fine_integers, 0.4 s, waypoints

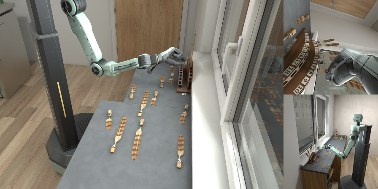R 597 -435 932, 71 -63 -31, 70 61 37, 1, tips 20 43 148, 23 72 150, 8 54 76, -13 52 68. Base. Camera -317 -1499 1643, 41 71 -57, 87 -50 1
59699,-43451,93159,10077,16073,-2186,99,1974,4294,14841,2254,7214,14999,812,5392,7572,-1332,5179,6755,0,0,0

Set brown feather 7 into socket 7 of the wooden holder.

63394,-44021,92582,8061,15957,-2481,52,2174,5494,14491,2354,5913,14549,805,5315,7622,-1330,5183,6747,3,1,1
